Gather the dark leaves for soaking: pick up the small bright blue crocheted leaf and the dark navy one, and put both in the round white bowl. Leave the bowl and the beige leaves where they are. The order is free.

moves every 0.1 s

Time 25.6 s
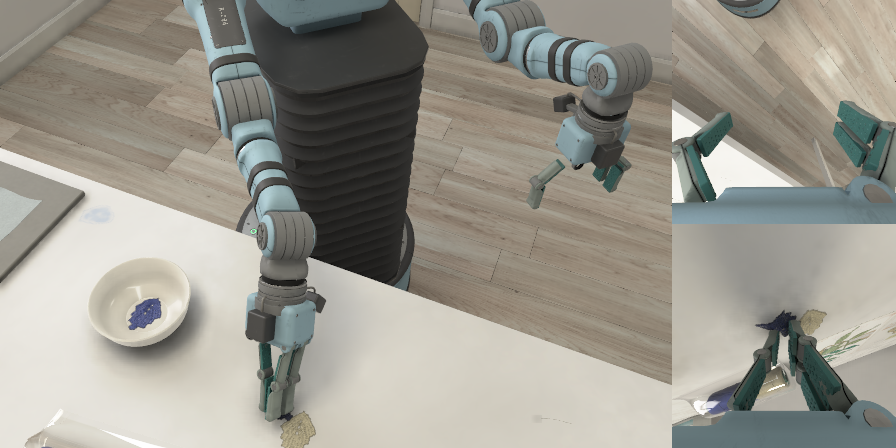C550 R478701340491579439580469448011e466650432 L591679416500600500593500536120e570641469

hold
R498503501500504497500
R498504501500507495494
R498504500500507494494
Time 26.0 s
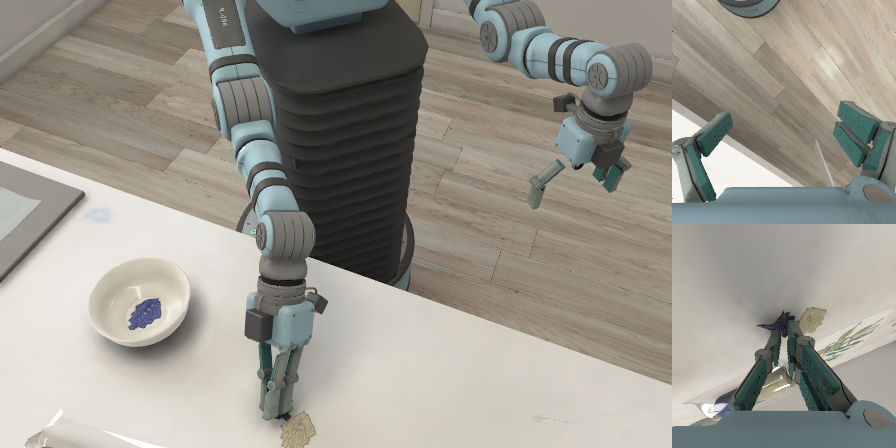C550 R478701340491579439574465443003e465650433 L591679416500600500593500536120e570641469

R498503500500507494500
R498503501500506496500
R498502500500505497500
R498497500
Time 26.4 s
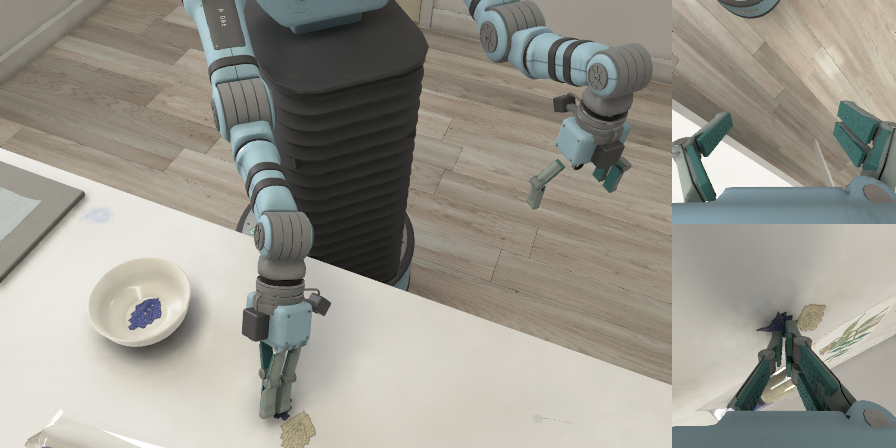C550 R477701341491579439567460438003e465651433 L591679416500600500593500536120e570641469

R499491500
R499481500
R500474501
R500474501
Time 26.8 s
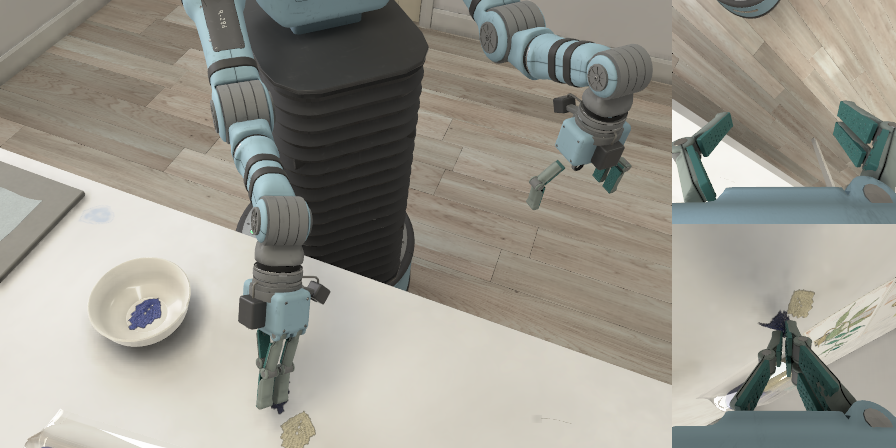C550 R477693341491579439567460438003e465652433 L591679416500600500593500536120e570641469

R500479500
R499488499
hold
hold
hold
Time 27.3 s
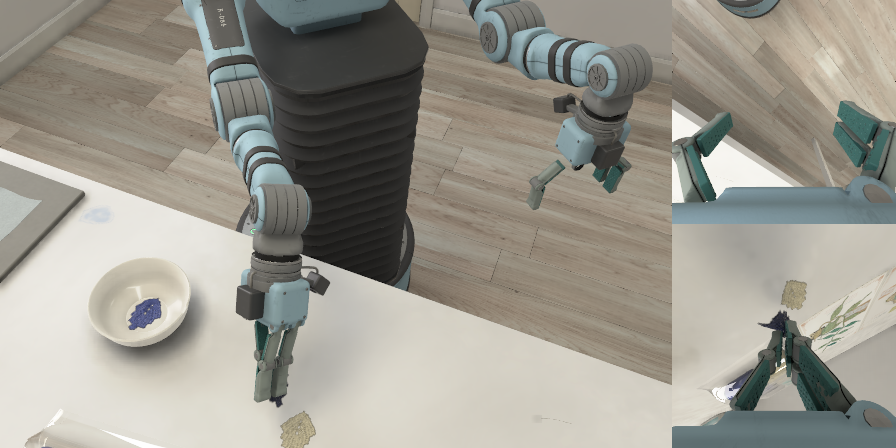C550 R477689340491579440567460437003e465650432 L591679416500600500593500536120e570641469

R490495509500500501500
R478490517500499502500
R469487523500499503500
R464486526500499504500
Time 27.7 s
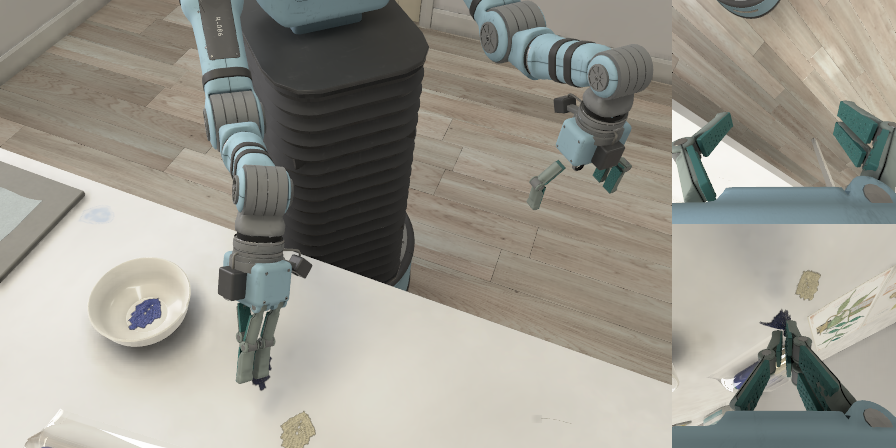C550 R469685347490579439569461439003e459660436 L591679416500600500593500536120e570641469

R462485528501499505500
R463486528501499505500
R463488527501499505500
R461490528501500505500
